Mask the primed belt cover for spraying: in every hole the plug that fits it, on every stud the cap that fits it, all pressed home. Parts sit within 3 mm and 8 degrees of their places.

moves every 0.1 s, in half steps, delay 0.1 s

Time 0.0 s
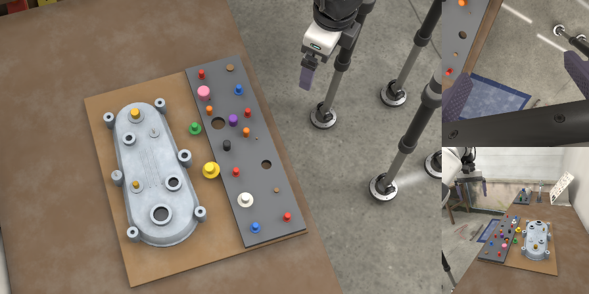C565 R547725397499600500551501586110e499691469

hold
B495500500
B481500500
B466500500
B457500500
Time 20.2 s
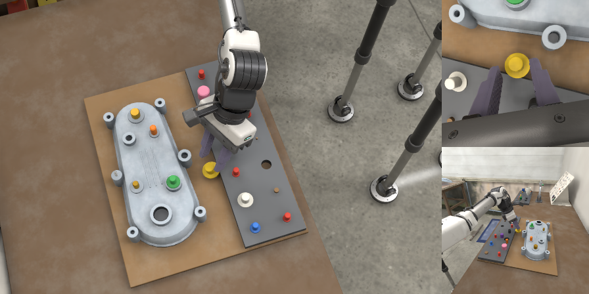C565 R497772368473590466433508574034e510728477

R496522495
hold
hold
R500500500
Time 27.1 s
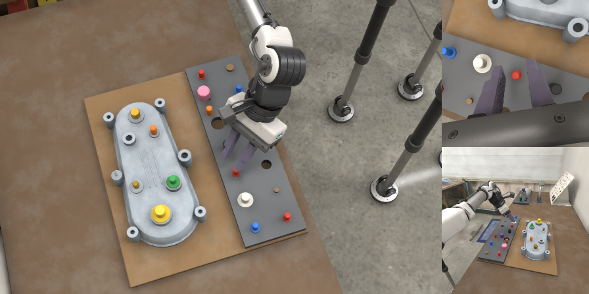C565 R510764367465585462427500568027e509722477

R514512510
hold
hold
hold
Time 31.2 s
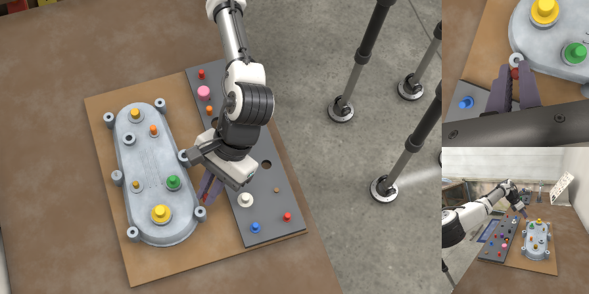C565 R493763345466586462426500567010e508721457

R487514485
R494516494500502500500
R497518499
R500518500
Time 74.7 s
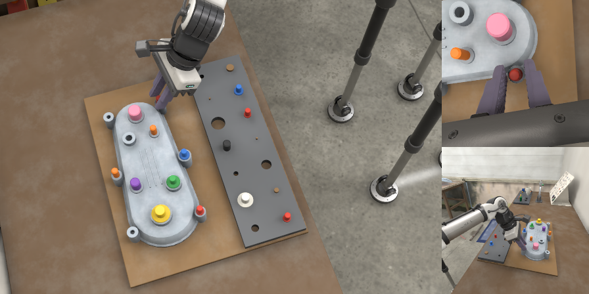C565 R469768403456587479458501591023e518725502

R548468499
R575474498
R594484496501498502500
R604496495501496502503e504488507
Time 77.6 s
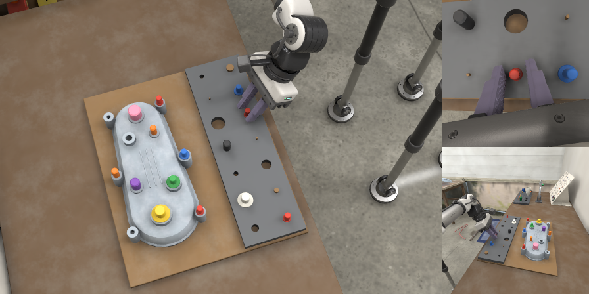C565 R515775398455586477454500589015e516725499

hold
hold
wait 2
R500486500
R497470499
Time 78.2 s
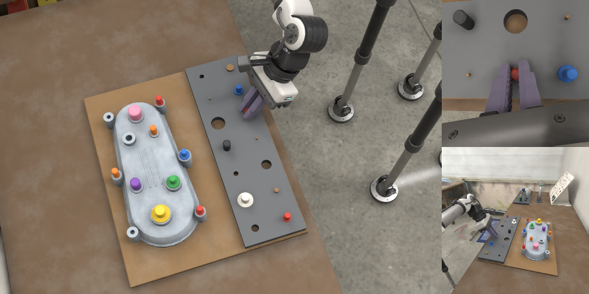C565 R515774398455586477454500589010e516724499

R487446500
R472430499
R447426499500502500500
R423432498
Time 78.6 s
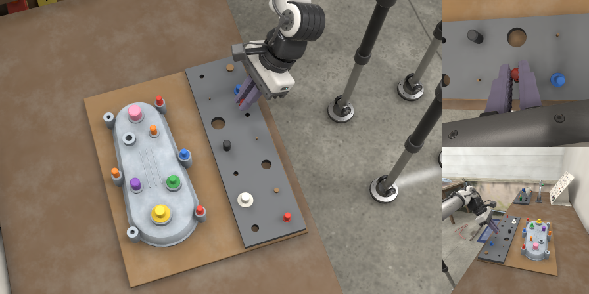C565 R509762398455587477454500589010e517719499

R405446498498504501500
R396460498498504501500
R390476498498504501500e501490497
R387484497501504502500
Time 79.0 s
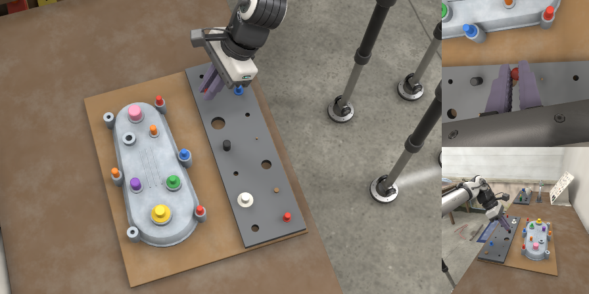C565 R489753398455587478456500590010e517716500

R387494497499506503500
R388502499499506503500
R390514498
R392524498501504502500
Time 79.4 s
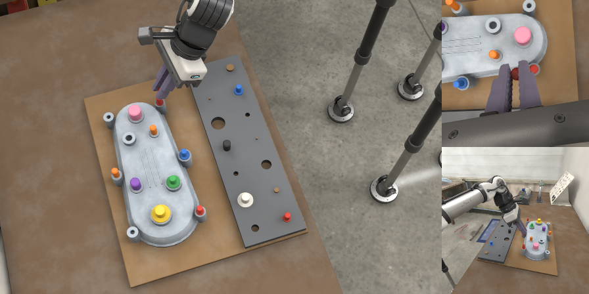C565 R466753398454586480459500591010e515718496

R406534497e490514476
R423538498
R447534499
R470528497
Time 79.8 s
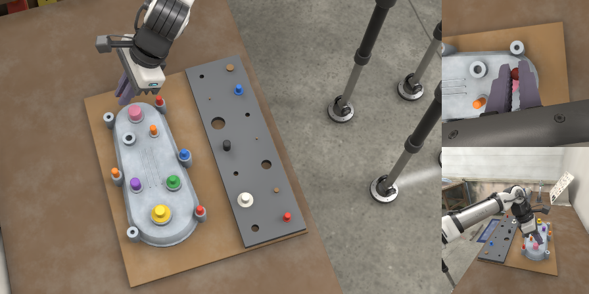C565 R450760398454587480460500592010e513721492

R487518498
hold
hold
hold
R489502493499502498500e497494492
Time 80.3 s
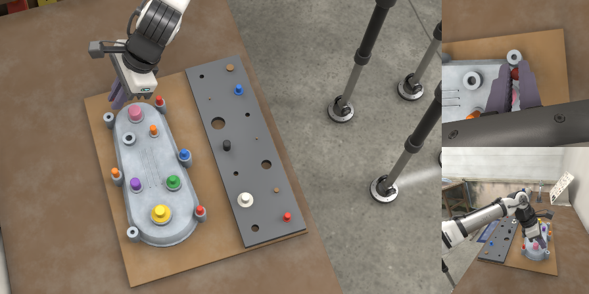C565 R448763398453586480461500592010e513722491

R477506487
R470512485
R473520488498500501500
R482518491
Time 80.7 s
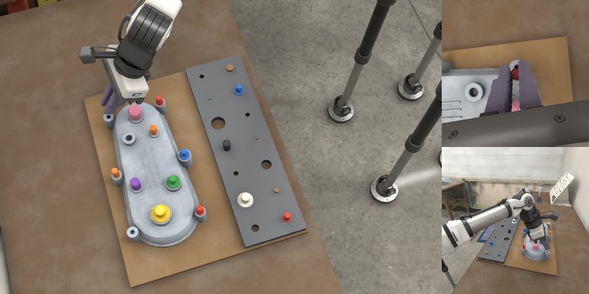C565 R443765395454587480461500592010e512723487

R492518496
R497518499
R498518501
R500522500502500499500
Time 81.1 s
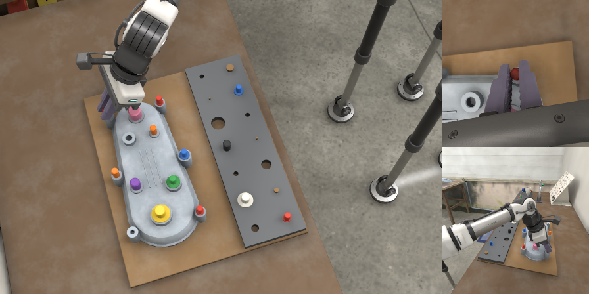C565 R443768395454586480461501592011e512725486

R498534501503500497500
R498546501502500493500
R494550500502500493500
R496544499
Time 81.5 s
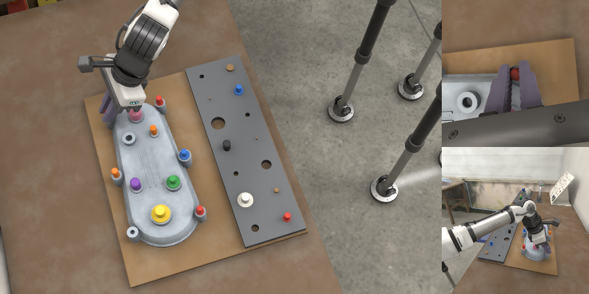C565 R443770395454587480461501592011e511726486

R496540499
R496522499501500497500
R496504501500500500500
R496500501e502494506
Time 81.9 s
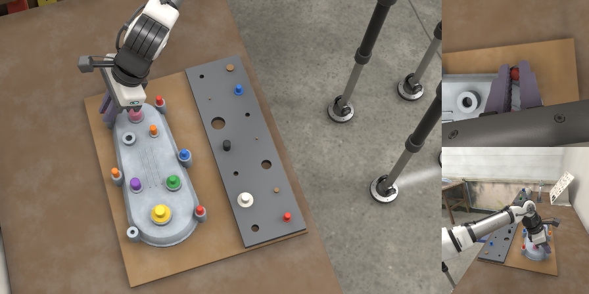C565 R443770395454587480461500592011e512726486

Re501490504
hold
hold
R500502500
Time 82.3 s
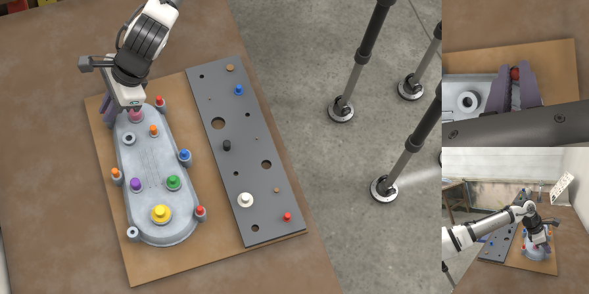C565 R443770395455587480461501592011e512725486

hold
hold
hold
R500500500
hold
hold
hold
R500500500500500500511
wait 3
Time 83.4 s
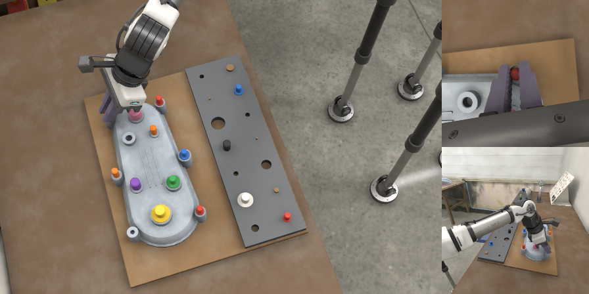C565 R443770395454587480461500592013e512725486

hold
R500492500
R503476503
R523466507
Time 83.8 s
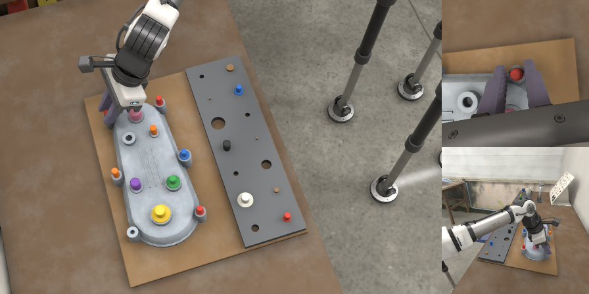C565 R443769395454587480461500592022e512724486

R553468514500502500500
R580476520500504500500
R595486527499506498503e518484549
R604494529501510497500
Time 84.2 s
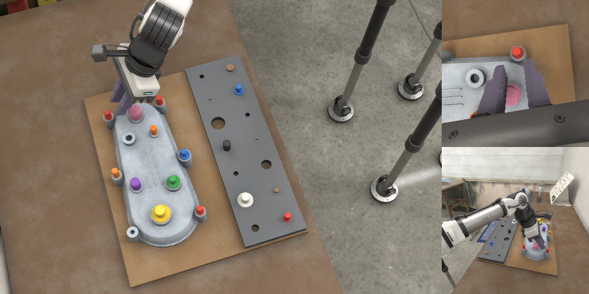C565 R455763398453586481462500593022e514721494

R607500530503512495500
R606502528503514495500
R607504530501514496500
R607506530501514496500
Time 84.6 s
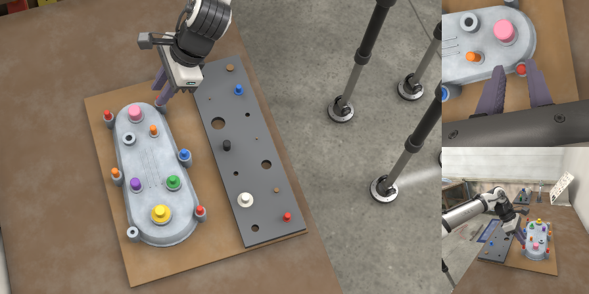C565 R476762404454587485471500596025e518720502

R607508530503514495500
R607512530503514495500e508490510
R606512528503512497500
R599514526501510497500
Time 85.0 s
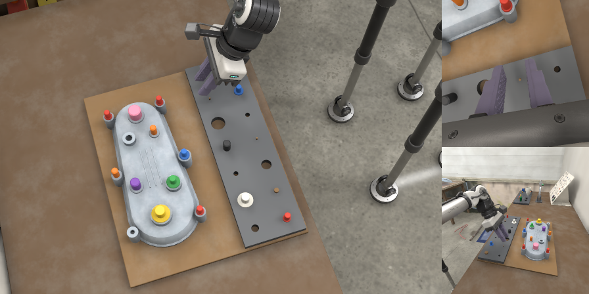C565 R497763409454588490480500598025e519719505

R588516524501508497500
R567518518
R546516512501502497500
R525510506
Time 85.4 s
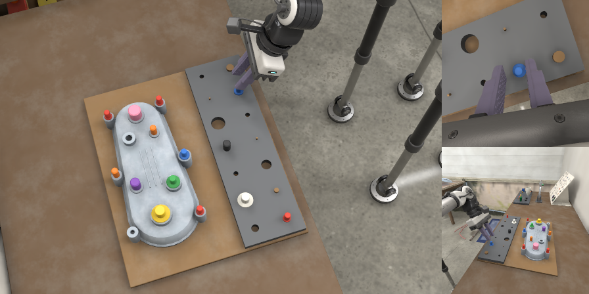C565 R513766413454589492484500599025e520720505

R511506503
hold
hold
R497500499
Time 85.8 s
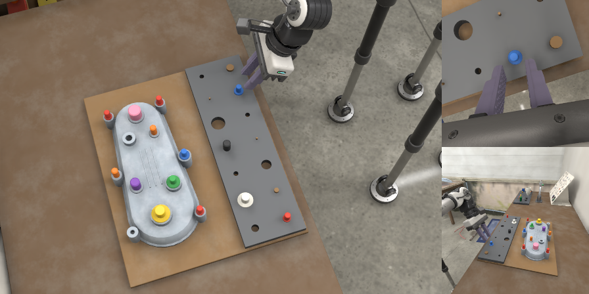C565 R516767414455589493484500599025e520720505

R489508497
R477520495
R475530494
R478534497
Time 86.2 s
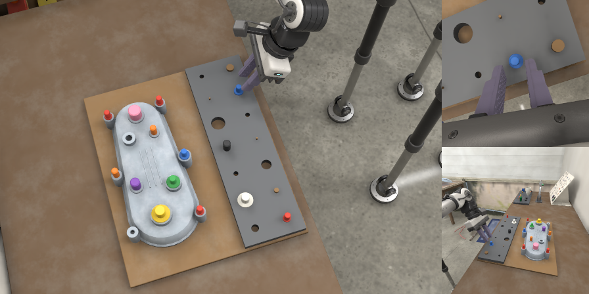C565 R513770413455589493484500599025e519722505

R487530498
R491520499
R497510499
hold
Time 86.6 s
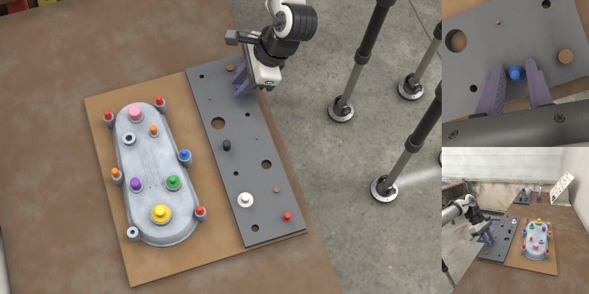C565 R510775413455589493484500599025e519724506

hold
R500500500500500500475
hold
hold
hold
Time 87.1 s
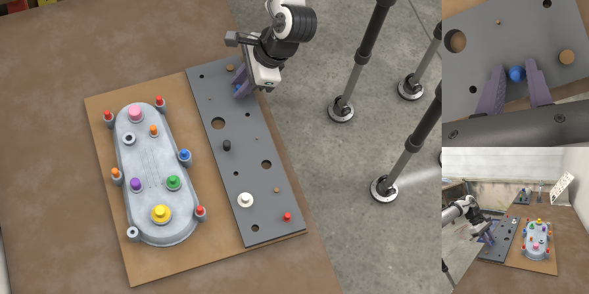C565 R510775413455589493484500599021e519724506

hold
hold
hold
hold
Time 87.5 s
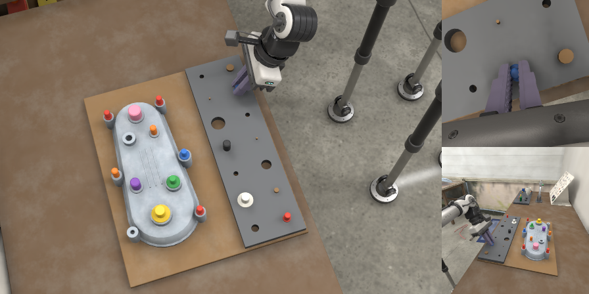C565 R511775413455589493484500599010e519724506

R497488499
R495472497
R487448492500498500500
R472432484499496503500
R450434470500492500500e492466484
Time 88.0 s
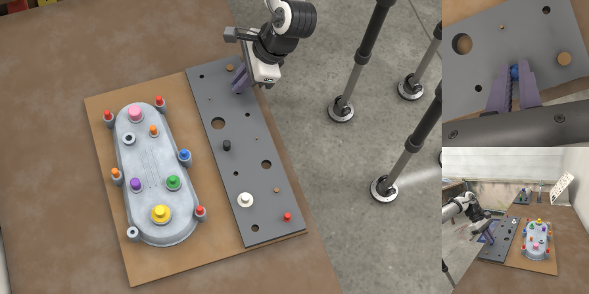C565 R509768412455589493483500599010e519720505

R427444459500486500500e491468480
R413460449500482500500
R408472446498478501500
R406482445498476501500
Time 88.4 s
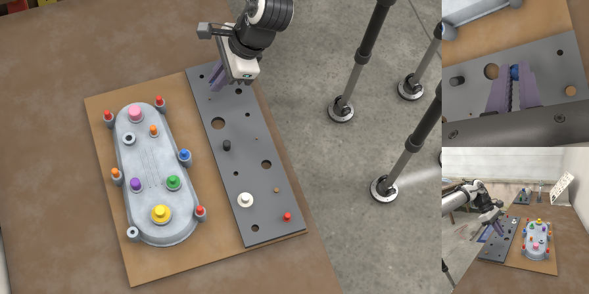C565 R494758404457590489474500596010e517716499

R404490445499474503500
R404500445499476503500
R406506445499478503500e483510455
R414512450499484503500e484506453
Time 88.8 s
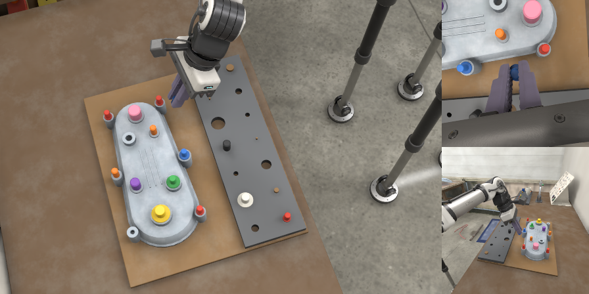C565 R474757393459589481458500591010e513718490

R427516459499490503500e487506454
R448520471498494501500
R467516482
R485510492
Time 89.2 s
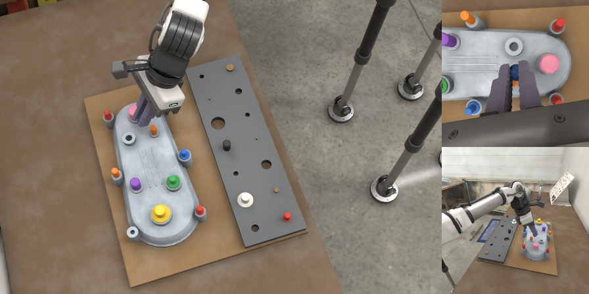C565 R461760385461589478451500587010e511720483

hold
hold
hold
R489504493
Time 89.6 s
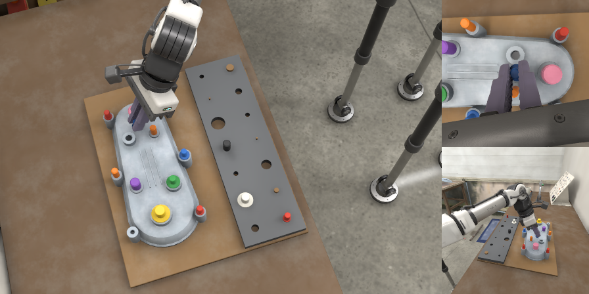C565 R460761385461589478451501587010e511720483

R479506488503500501500
R474512485
R475516487
R484518490
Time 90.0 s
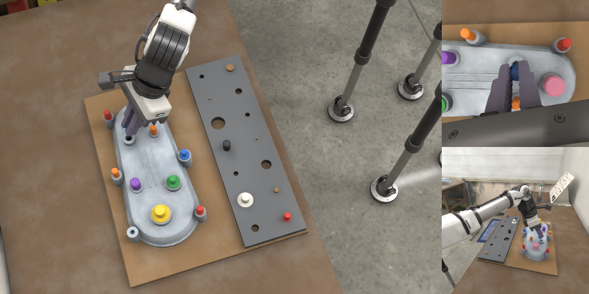C565 R455763382460589479451499587010e510721479

R494516496
R498516501
R499518503
R500524500499500498500
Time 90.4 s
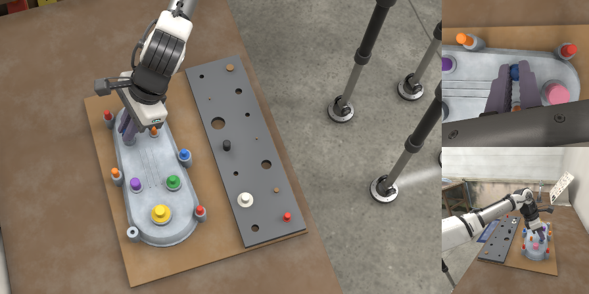C565 R455766382460589478451499587011e510723478

R500532500501500497500
R496540499503500495500
R496542499504500494500
R496544499
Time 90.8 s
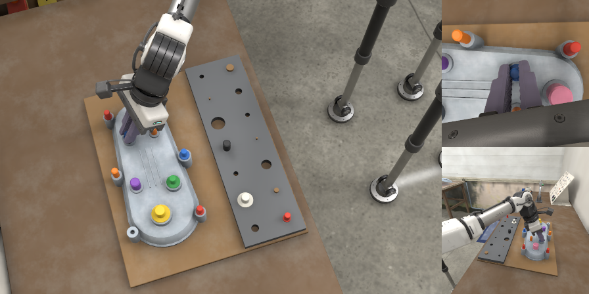C565 R455768382461589478451500587011e510725478

R496540501
R496522501501502497500e498500501
R496504501500502500500
R498500501
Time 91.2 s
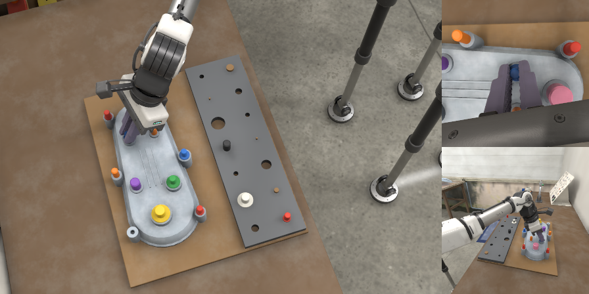C565 R455768382460589478451500587011e510724479

R498500501500500500500
hold
hold
R496500501500500500511
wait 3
